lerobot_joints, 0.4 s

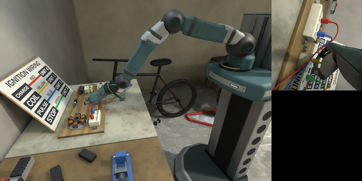R joints 16 64 81 -30 -66, 782 -227 880, 46 -70 -55, 85 52 4, 2, tips 17 35 106, 18 59 108, 7 45 63. Torso joints 673. Base. Camera 727 556 1327, -24 -85 -47, -96 29 -5
{"j1.pos": 15.6, "j2.pos": 64.1, "j3.pos": 80.8, "j4.pos": -30.3, "j5.pos": -66.4, "grip.pos": 2, "thumb_x.pos": 17.4, "thumb_y.pos": 35.3, "thumb_z.pos": 106.4, "index_x.pos": 18.2, "index_y.pos": 58.8, "index_z.pos": 108.1, "middle_x.pos": 6.6, "middle_y.pos": 44.8, "middle_z.pos": 62.7, "t1.pos": 672.5, "forward.pos": 0.0, "left.pos": 0.0, "turn_left.pos": 0.0}

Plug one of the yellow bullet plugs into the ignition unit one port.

{"j1.pos": 15.6, "j2.pos": 65.5, "j3.pos": 80.2, "j4.pos": -31.0, "j5.pos": -66.6, "grip.pos": 0, "thumb_x.pos": 20.6, "thumb_y.pos": 52.7, "thumb_z.pos": 95.6, "index_x.pos": 22.3, "index_y.pos": 41.7, "index_z.pos": 97.1, "middle_x.pos": 6.6, "middle_y.pos": 44.8, "middle_z.pos": 63.1, "t1.pos": 672.0, "forward.pos": -0.1, "left.pos": 0.0, "turn_left.pos": 0.0}
